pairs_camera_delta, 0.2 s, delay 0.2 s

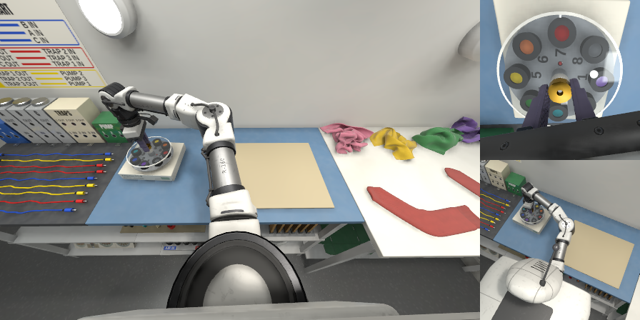R -396 -60 683, 0 65 76, 21 74 -64, 29. Base. Head -2 50. Camera 599, 0 -64 -76

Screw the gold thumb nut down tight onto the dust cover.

position x=+0 y=+0 z=+0 rotation rx=+0.6 ry=+28.9 rz=+33.5 grip=-13 | base forward=+0 left=+0 turn_left=+0.0 | head pan=+0.1 tilt=-0.1
